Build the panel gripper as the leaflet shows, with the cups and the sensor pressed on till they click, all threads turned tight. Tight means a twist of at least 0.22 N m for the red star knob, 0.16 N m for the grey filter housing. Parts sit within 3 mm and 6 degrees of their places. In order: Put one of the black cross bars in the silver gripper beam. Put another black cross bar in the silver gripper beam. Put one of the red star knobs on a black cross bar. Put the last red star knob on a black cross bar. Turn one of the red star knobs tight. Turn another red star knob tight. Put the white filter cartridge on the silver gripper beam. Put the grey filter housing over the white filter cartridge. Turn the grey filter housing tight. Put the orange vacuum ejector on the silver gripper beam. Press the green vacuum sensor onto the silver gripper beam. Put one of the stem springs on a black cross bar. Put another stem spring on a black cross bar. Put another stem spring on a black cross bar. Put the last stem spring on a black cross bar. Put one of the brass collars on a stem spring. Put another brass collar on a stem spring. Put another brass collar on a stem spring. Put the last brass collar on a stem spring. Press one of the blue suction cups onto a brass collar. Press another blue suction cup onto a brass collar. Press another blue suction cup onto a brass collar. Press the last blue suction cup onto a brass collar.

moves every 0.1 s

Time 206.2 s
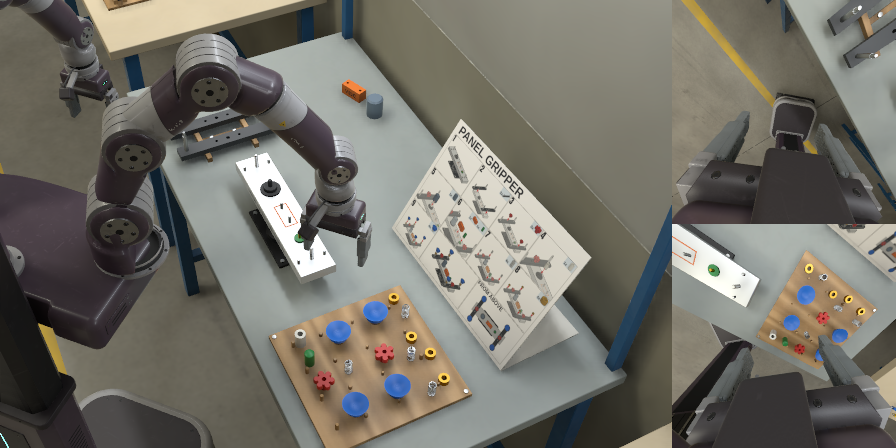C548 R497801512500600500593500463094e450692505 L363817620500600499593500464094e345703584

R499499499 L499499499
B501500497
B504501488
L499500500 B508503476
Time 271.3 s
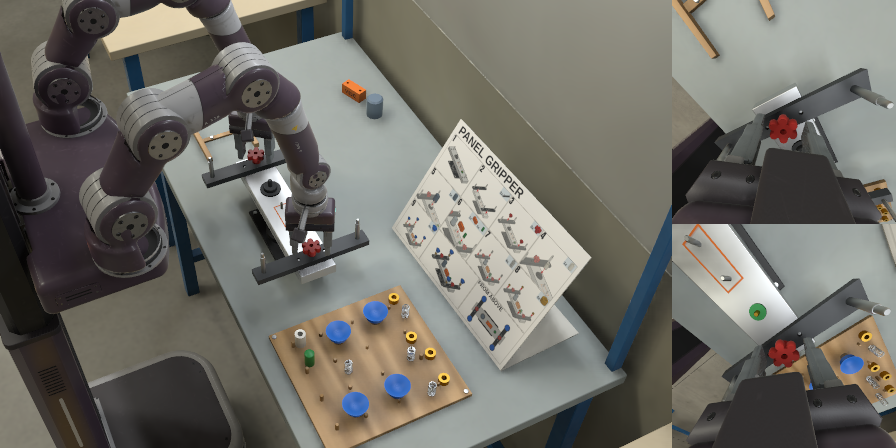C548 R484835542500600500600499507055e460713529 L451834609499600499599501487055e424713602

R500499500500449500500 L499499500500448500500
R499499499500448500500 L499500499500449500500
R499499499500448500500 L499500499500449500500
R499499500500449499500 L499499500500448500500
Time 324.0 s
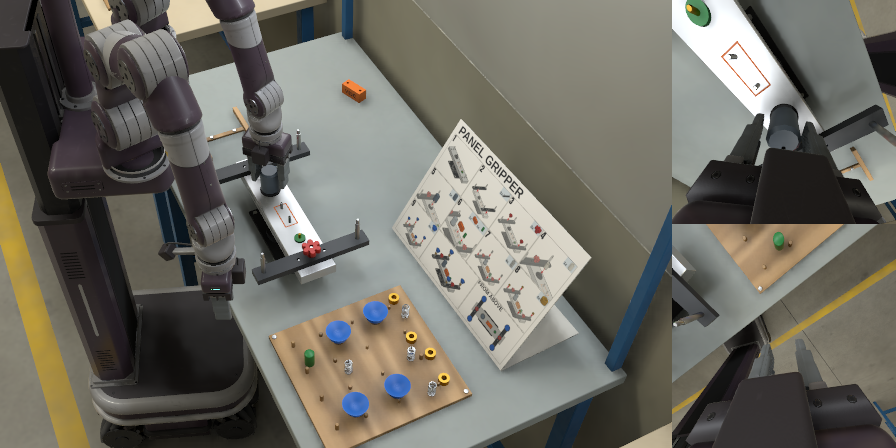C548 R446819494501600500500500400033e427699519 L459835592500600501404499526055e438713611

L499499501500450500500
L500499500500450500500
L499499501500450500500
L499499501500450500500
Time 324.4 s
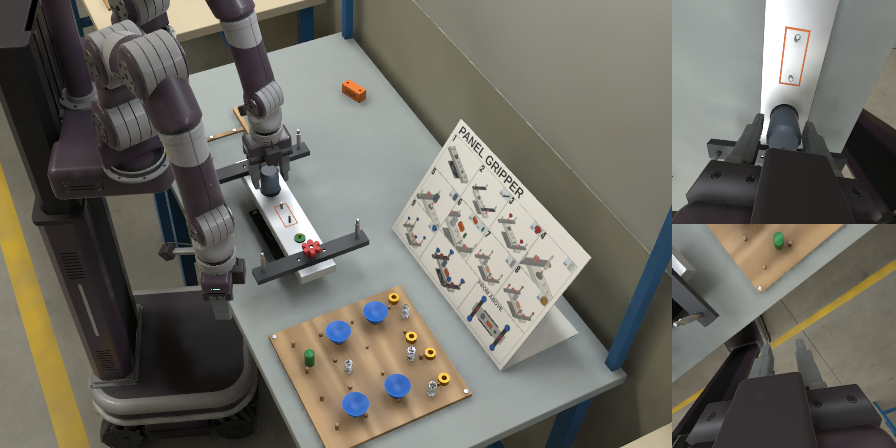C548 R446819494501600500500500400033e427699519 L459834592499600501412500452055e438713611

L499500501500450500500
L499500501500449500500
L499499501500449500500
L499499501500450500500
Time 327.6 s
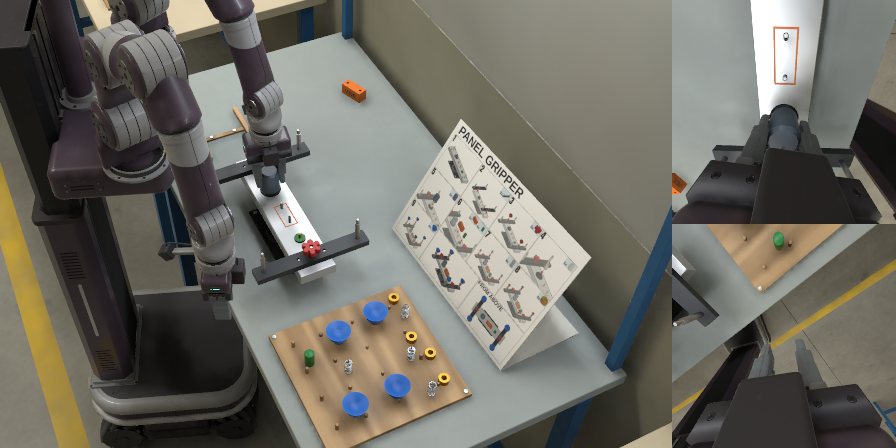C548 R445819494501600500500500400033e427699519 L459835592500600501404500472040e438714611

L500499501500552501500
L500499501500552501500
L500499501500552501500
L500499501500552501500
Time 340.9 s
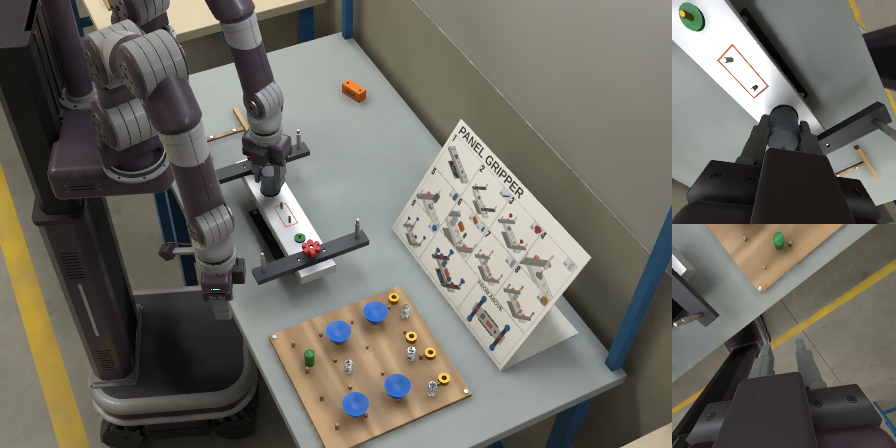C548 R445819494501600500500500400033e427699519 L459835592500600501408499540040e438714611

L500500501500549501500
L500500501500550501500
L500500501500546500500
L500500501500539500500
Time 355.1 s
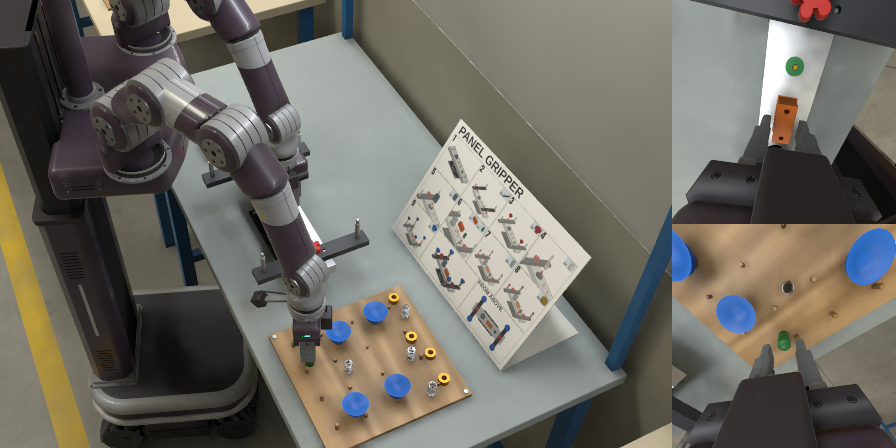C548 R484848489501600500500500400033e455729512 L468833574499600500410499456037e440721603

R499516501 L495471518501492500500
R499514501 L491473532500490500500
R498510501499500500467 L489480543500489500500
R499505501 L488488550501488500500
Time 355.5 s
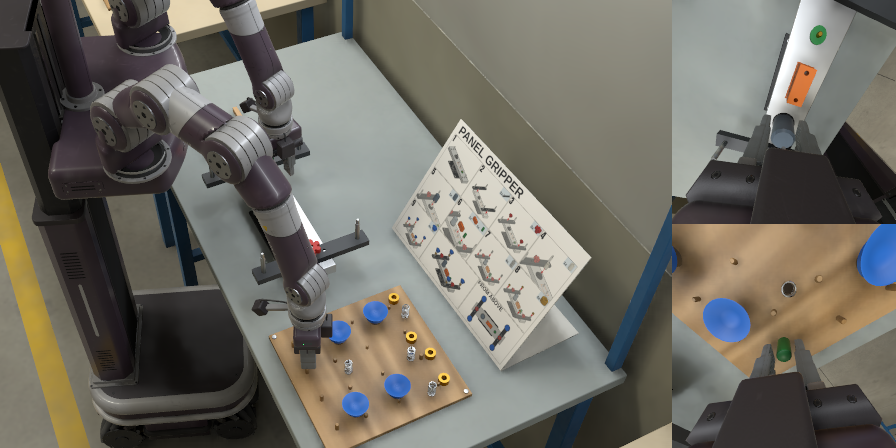C548 R483854490500600500500500400019e457734511 L465823588500600500418500442037e436709612

L487493552501489500500
L487496551501490500500
L487497551501490501500
L487497552501490501500
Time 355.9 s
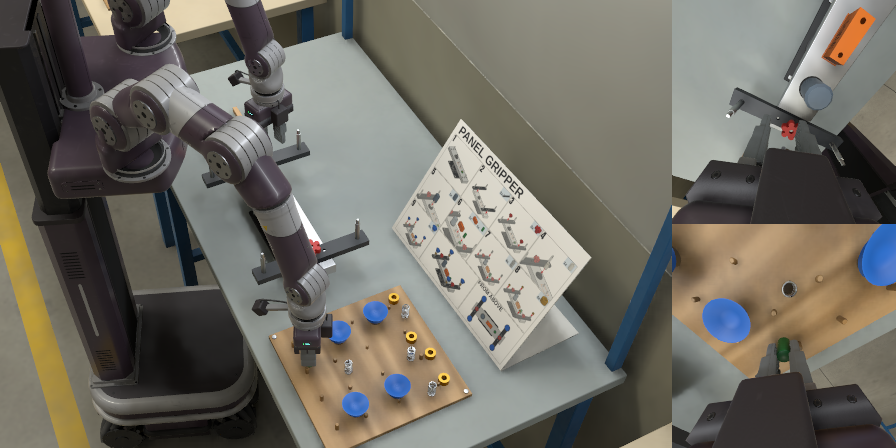C548 R483854490500600499500499400018e457735511 L460822607500600500427500432037e434702624

R499499501 L487497552501490500500
R499494501 L487497552501490500500
R499486501 L486496552501490500500
R496476507 L486496553501490500500
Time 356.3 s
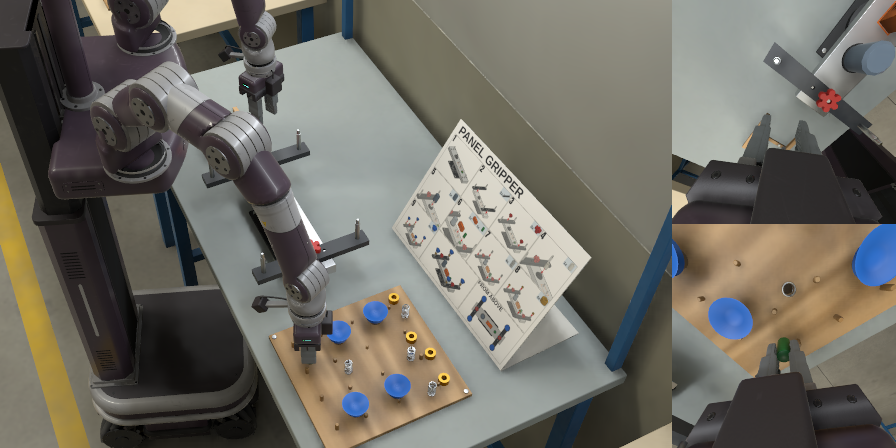C548 R483850490501600499500499400018e456732512 L454820632500600500439500420037e433697637

R492470515 L486497553501490500500
R487470528 L487497553501490500500
R482474540 L487496553501490501500
R480479547 L487497553501490501500
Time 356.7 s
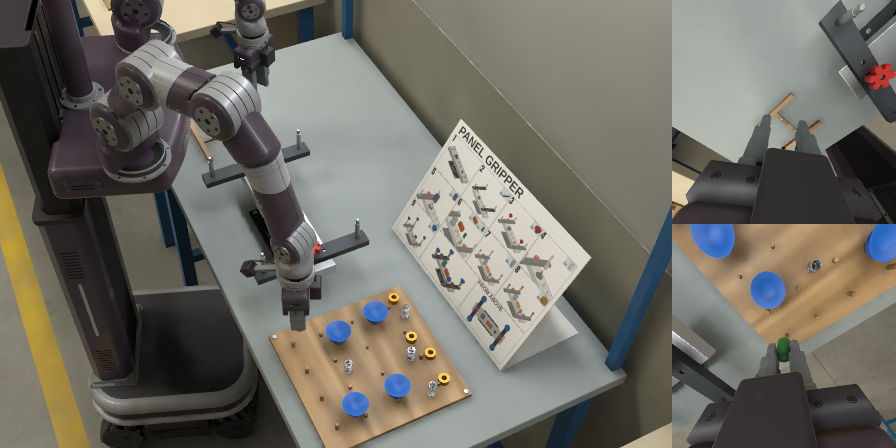C548 R478838503501600498500498400018e453719520 L449819654499600499452498412037e430695651

R481481549 L487497552501489500500
R485482551 L487496552502489500500
R489482551 L487496553502490500500
R495482552 L486497553502490500500
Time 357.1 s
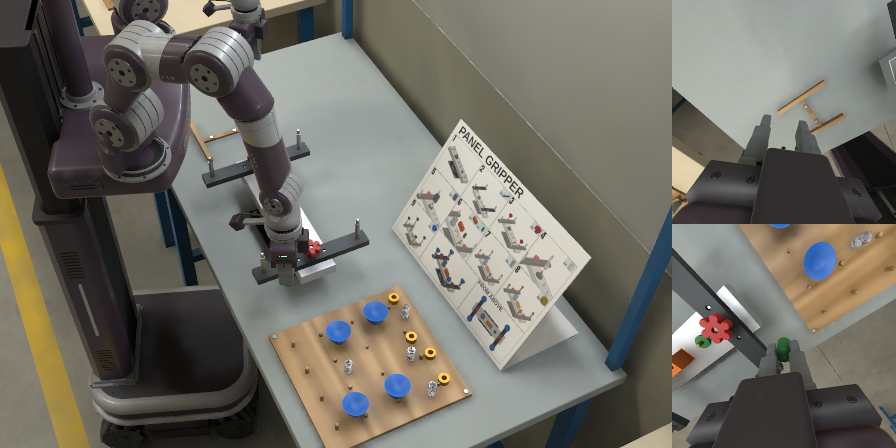C548 R472830524501600498500498400018e450708533 L444818675500600499466499406037e426694665

R500483552502499500500 L486497552501490501500
R505484552 L487496552501490501500
R509487552 L487497552502490500500
R509497547 L487499548502491500500
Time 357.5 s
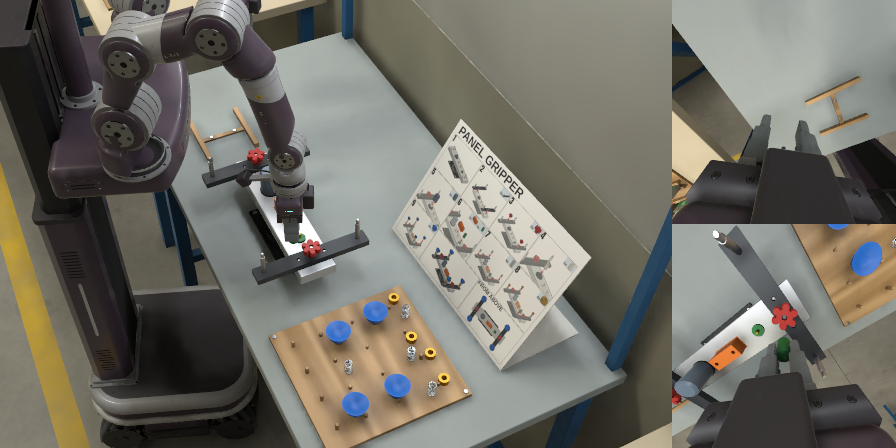C548 R475825547501600499501499400018e449702549 L439817697500600498480499402037e421695677

R508508540 L489501543501492501500
R506514526 L492504530501494501500
R503515511 L495506517502496501500
R500510502 L497504507
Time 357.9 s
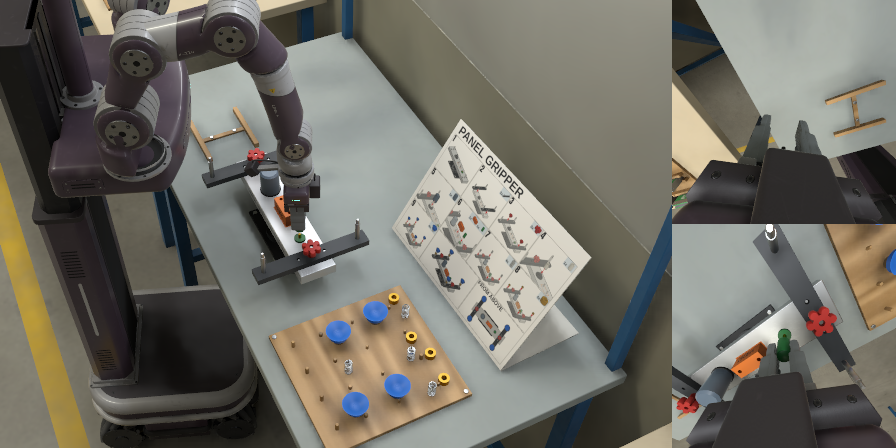C548 R477830556501600500501500400018e453706556 L437819708499600499488499401037e419698685

R499503499 L498500501501499500500
hold
hold
hold
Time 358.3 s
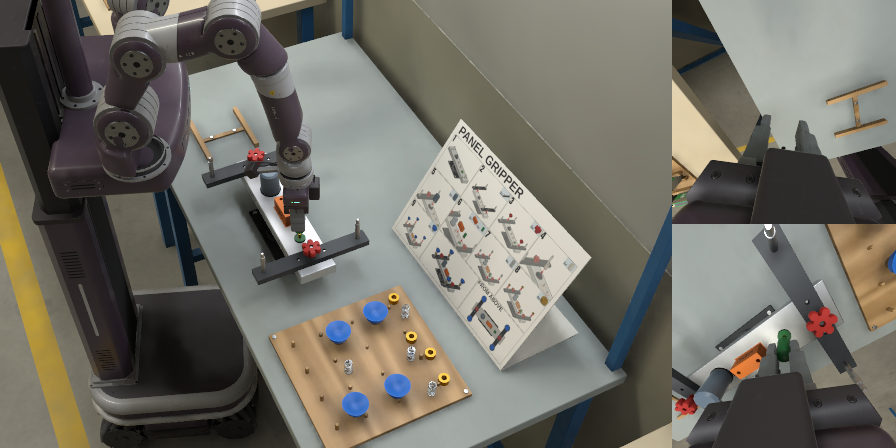C548 R477831556501600500501500400018e453707556 L436819708499600499489499401037e419698686

hold
hold
R500500499 L500499499
hold
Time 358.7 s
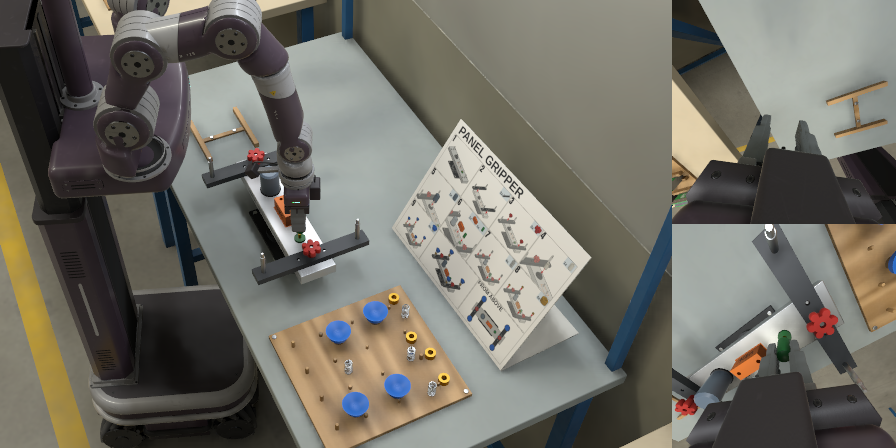C548 R478831556501600500501500400018e454707556 L437819708499600499489499401037e419698686

R499500499
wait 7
R499500499
R499501499
R499503499
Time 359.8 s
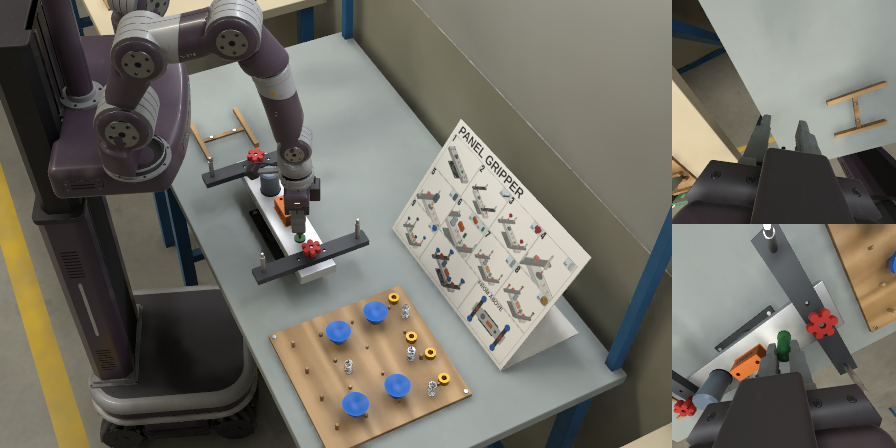C548 R478831556501600500501500400018e454708556 L437819708499600499489499401037e419698686

R499504499
R499504499
R499504499
R499504499
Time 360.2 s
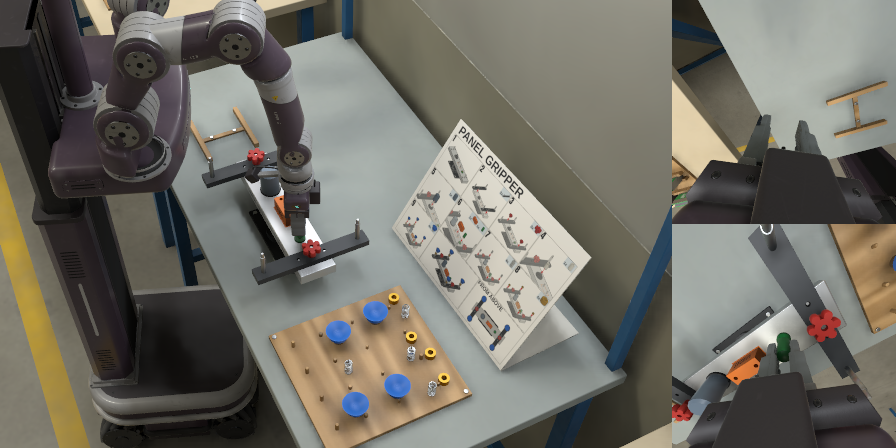C548 R477834555501600500501500400018e455709556 L437819708499600499489499401037e419698686

R499504499
R499504499
R499505499
R500504500
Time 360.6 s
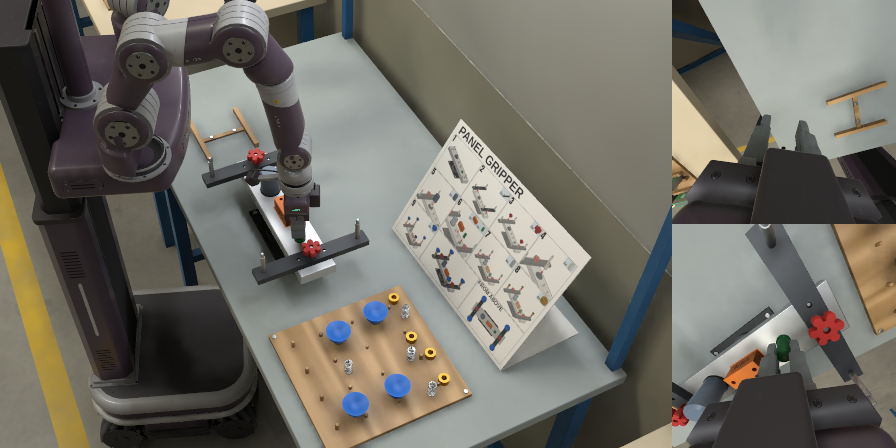C548 R477836555501600500501500400018e456711555 L437819708499600499489499401037e419698686

hold
R499499499
hold
hold
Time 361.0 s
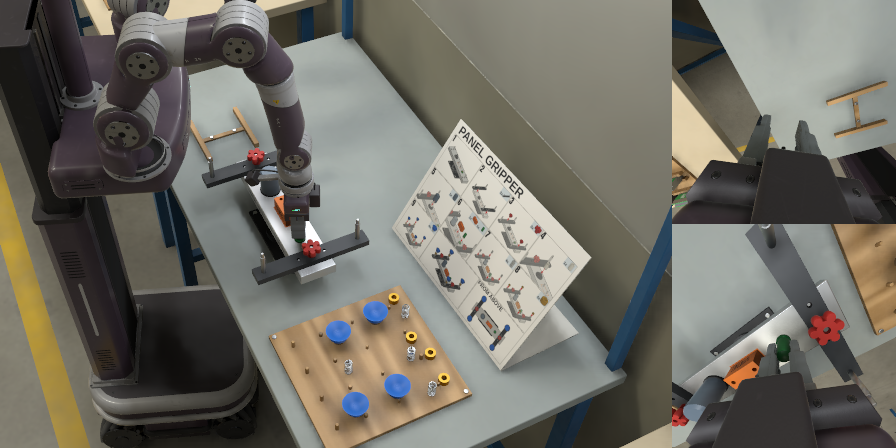C548 R477836555501600500501500400018e456711555 L437819708499600499489499401037e419698686

hold
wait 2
R499503500
R499505500
R499507500
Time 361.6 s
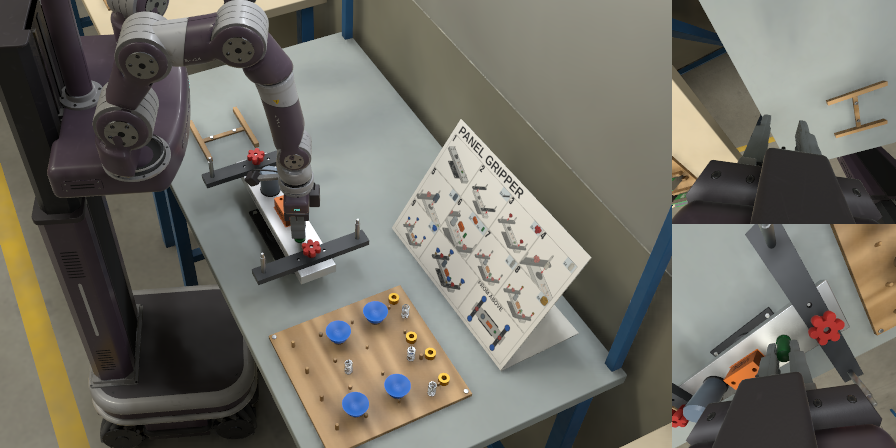C548 R477836556501600500501500400018e457711556 L436819708499600499489499401037e419698686

R500509500
hold
R500507499
R500503499
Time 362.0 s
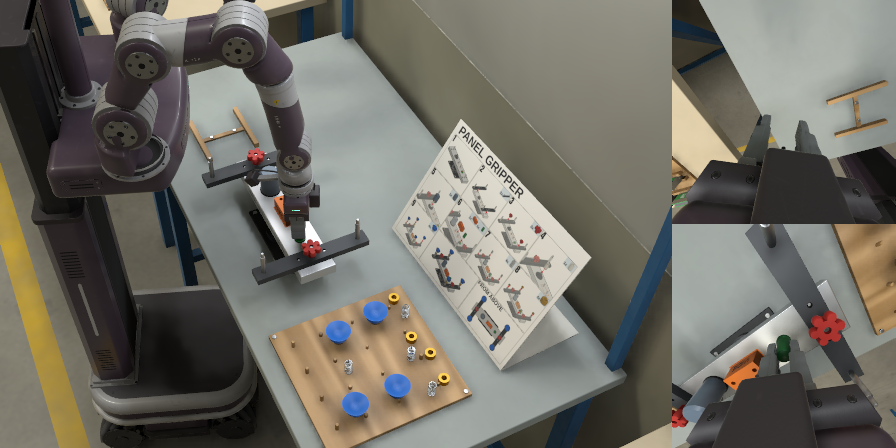C548 R477836556501600500501500400018e457712556 L436819708500600499489499401037e419698686

R500499499
R499498499
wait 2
R499499499
hold
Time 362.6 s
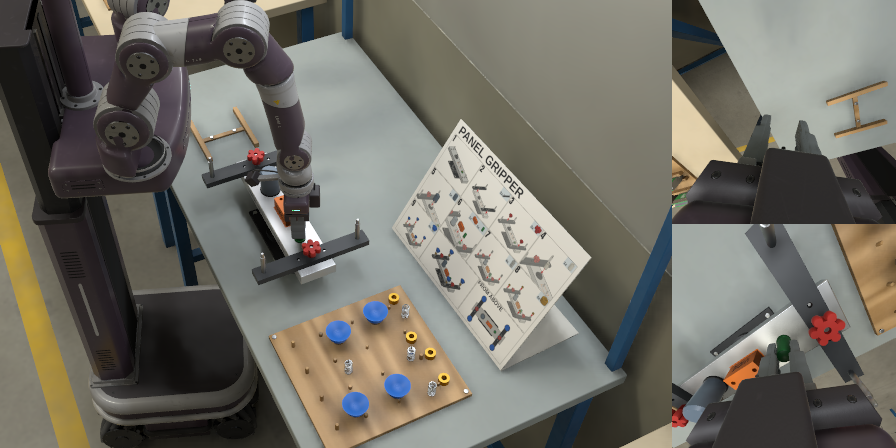C548 R477836556501600500501500400018e457711556 L437819708499600499489499401037e419698686

hold
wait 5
R499499499500500500513
hold
hold
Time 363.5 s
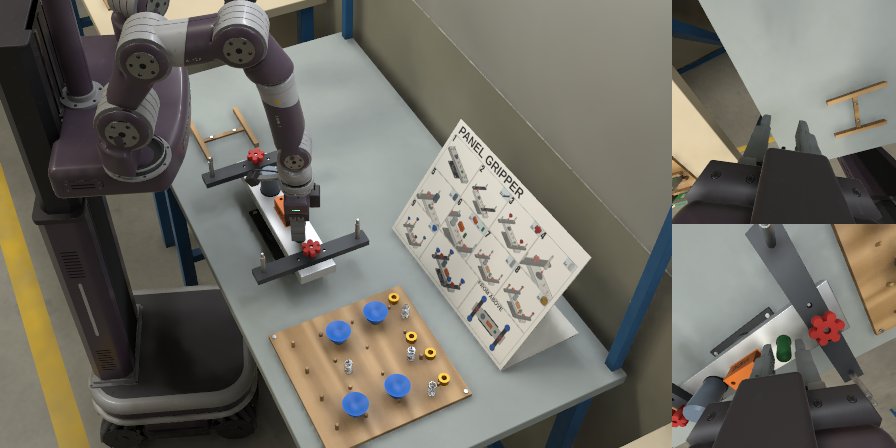C548 R477836555501600500501500400031e457711556 L437819708499600499489499401037e419698686

hold
R499498500
R499492500
R501484498
R508477492500503500500
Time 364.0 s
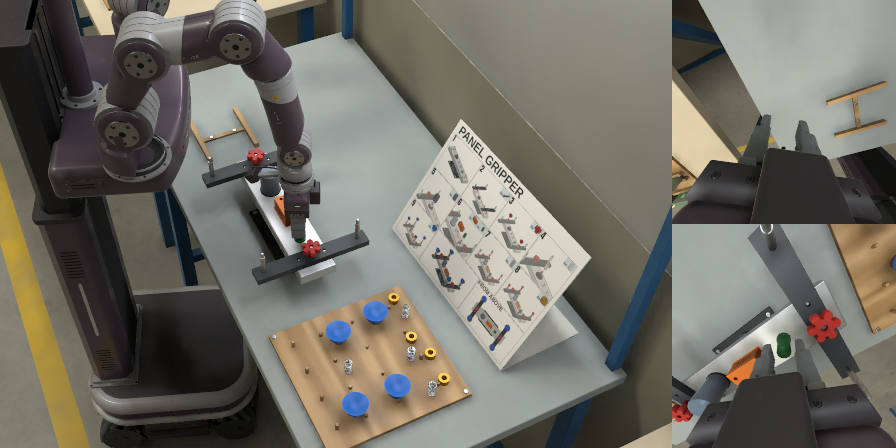C548 R478833555501600500501500400031e455709555 L437819708499600499489499401037e419698686

R518475485500506500500
R529487476500506501500
R535501469500506501500
R536509463500506500500
